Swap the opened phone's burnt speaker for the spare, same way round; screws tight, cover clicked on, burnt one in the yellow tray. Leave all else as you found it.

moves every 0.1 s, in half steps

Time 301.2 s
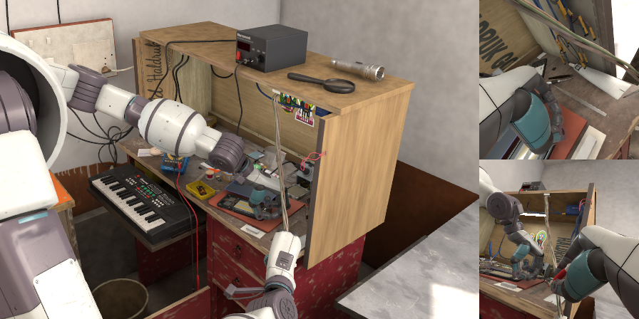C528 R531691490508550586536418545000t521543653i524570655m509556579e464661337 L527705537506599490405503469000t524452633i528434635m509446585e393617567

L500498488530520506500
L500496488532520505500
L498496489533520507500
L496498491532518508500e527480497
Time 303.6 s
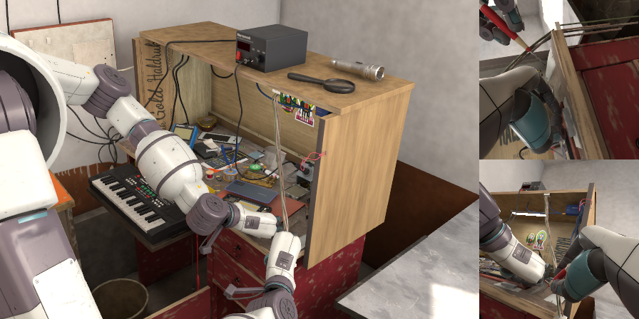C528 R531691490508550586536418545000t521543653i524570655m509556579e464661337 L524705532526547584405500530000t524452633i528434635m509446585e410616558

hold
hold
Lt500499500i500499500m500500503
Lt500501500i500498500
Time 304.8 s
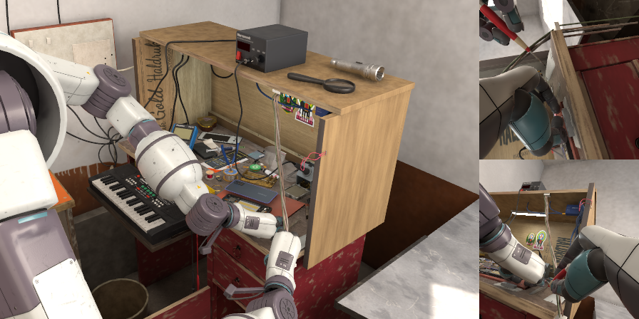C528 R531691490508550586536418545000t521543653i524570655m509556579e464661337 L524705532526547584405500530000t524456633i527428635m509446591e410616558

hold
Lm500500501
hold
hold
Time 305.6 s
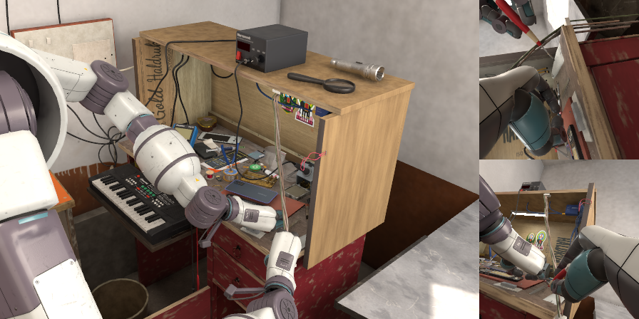C528 R531691490508550586536418545000t521543653i524570655m509556579e464661337 L524699535530548583405504532000t524456633i527428635m509446593e408614560

L506450561484510475500e442470550
L516448554478512469500e437482543
L527448545474514464500e438496533
L537452535474518460500e445510522
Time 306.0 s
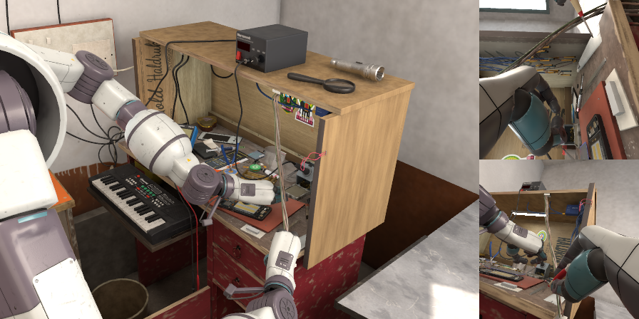C528 R531690490508550586536418545000t521543653i524570655m509556579e464661337 L528690544544552573410526536000t524456633i527428635m509446593e396610569

L550456532473518458500e458522508
L558464531475516461500e476530496
L564476525477514465500e497536485
L566490517480514470500e514540474
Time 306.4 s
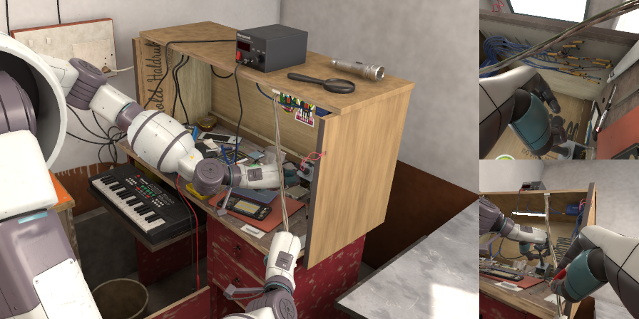C528 R531691490508550586536418545000t521543653i524570655m509556579e464661337 L540683549564550558425554537000t524456633i527428635m509446593e392615569

L570506505485512477500e535538463
L568518494490508485500
L547518491
hold
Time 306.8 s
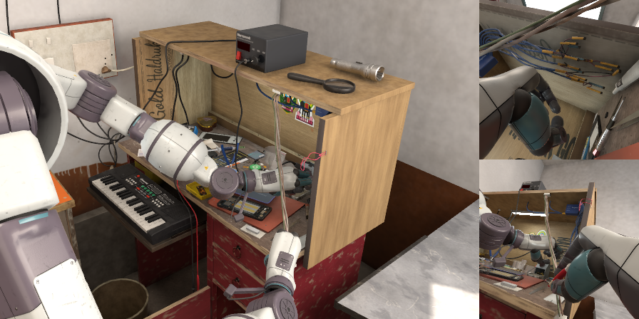C528 R531691490508550586536418545000t521543653i524570655m509556579e464661337 L553685549573546550433565536000t524456633i527428635m509446593e399621562

L503500501501500497500
hold
hold
L472504494494502506500
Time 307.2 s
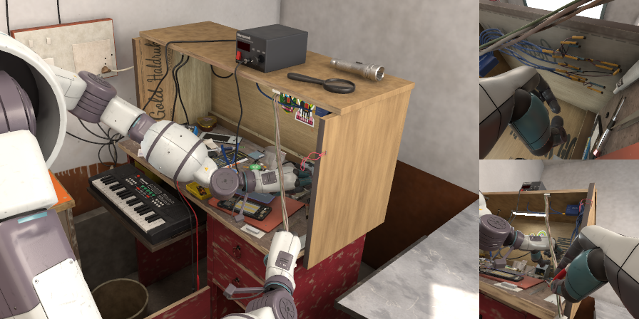C528 R531691490508550586536418545000t521543653i524570655m509556579e464661337 L553685549573545551434566537000t524456633i527428635m509446593e399621561

L443508489490502514500
L426510489487504520500e445472543
L432510487484504523500e455460541
L442512488479506530500e470446541
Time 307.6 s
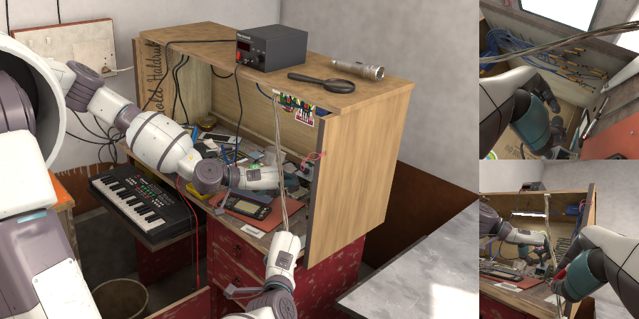C528 R531690490508550586536418545000t521543653i524570655m509556579e464661337 L539687546567560543426559532000t524456633i527428635m509446593e390617569

L451518484472508537500e485432539
L459516484470508541500e504414536
L462518482471508543500e523404528
L470520479471508543500e542396518
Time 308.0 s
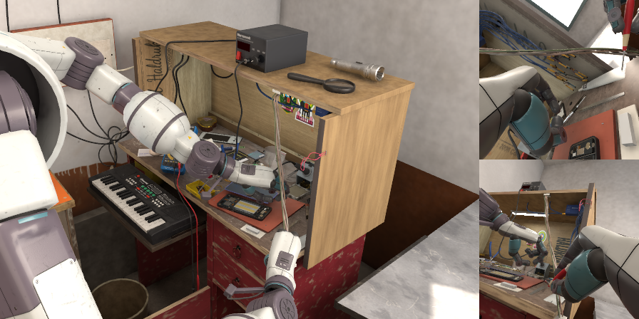C528 R531691490508550586536418545000t521543653i524570655m509556579e464661337 L529692542549583526413543526000t524456633i527428635m509446593e389602576

L477520479469510544500e564388506
L484520479469508544500e581380493
L487524480469508544500e597380477
L492528484469508544500
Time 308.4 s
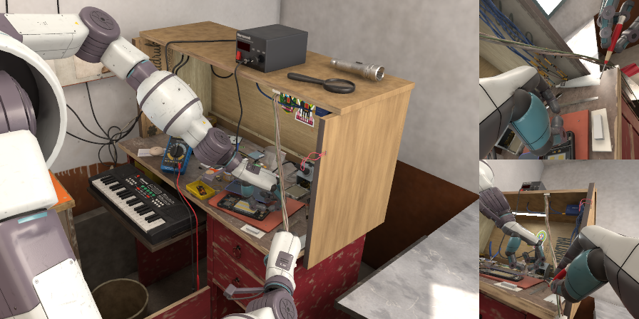C528 R531691490508550586536418545000t521543653i524570655m509556579e464661338 L525698536524597505406522525000t524456633i527428635m509446593e402582575

L496528491471508543500
L502524499475506538500
L507522503479506533500
L508520505481506529500e573484443
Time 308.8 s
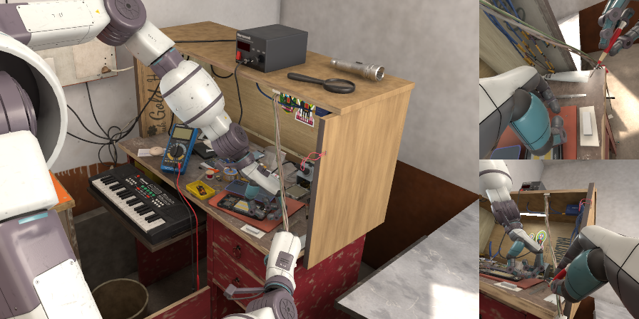C528 R531691490508550586536418545000t521543653i524570655m509556579e464661337 L524704535499599487404503528000t524456633i527428635m509446593e423567563

L505510504489504519500e539500468
Le512502490
hold
hold
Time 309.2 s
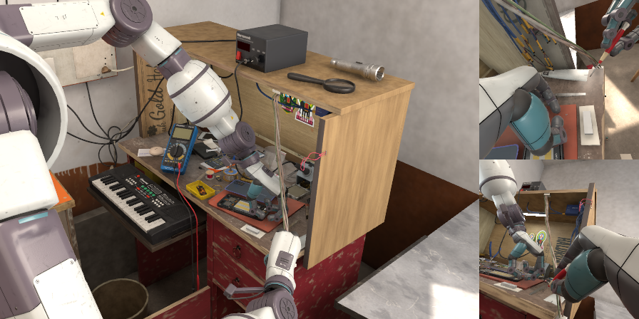C528 R531691490508550586536418545000t521543653i524570655m509556579e464661337 L523705535493598483404498529000t524456633i527428635m509446593e427567559

hold
L502502499
L500502493
L497502485500502500500
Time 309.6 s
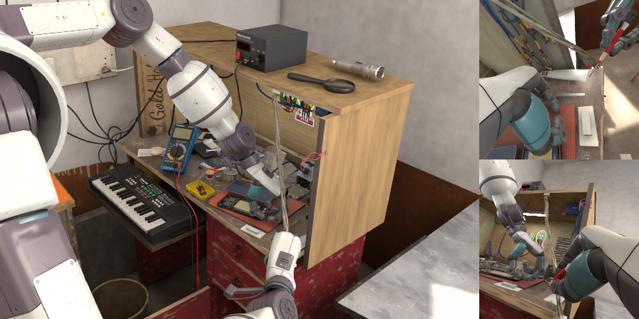C528 R531691490508550586536418545000t521543653i524570655m509556579e464661337 L524705535493598484404498529000t524456633i527428635m509446593e428567559

L498500482500504500500e498502501
L497502485e497506502
L499504491500502500500e495508503
L501506497e497510502
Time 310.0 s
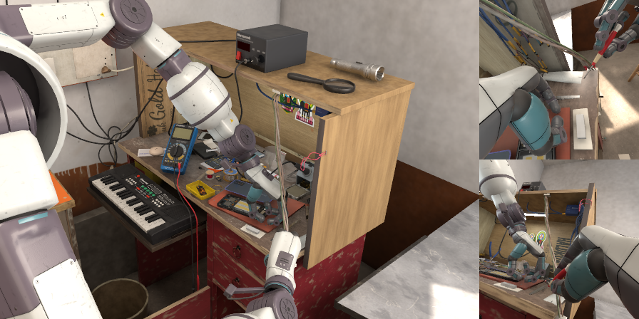C528 R531690490508550586536418545000t521543653i524570655m509556579e464661337 L523705532493598484405498531000t524456633i527428635m509446593e427568559

L500508500e497512502
L500508500e495510503
Le497506502
hold
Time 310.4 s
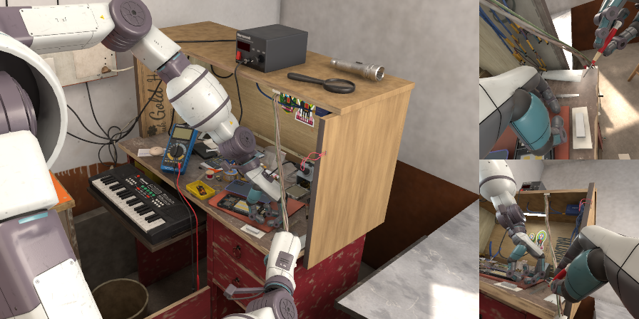C528 R531691490508550586536418545000t521543653i524570655m509556579e464661337 L523707532493598484405498531000t524456633i527428635m509446593e427570560

hold
hold
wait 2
L497502499
Le493508504
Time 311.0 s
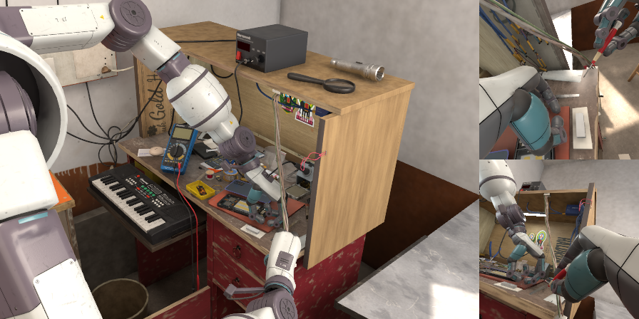C528 R531691490508550586536418545000t521543653i524570655m509556579e464661337 L523707532493598484405498531000t524456633i527428635m509446593e427570560

L500504500
L501502502
L500504500e496508505
L500504500e493508507
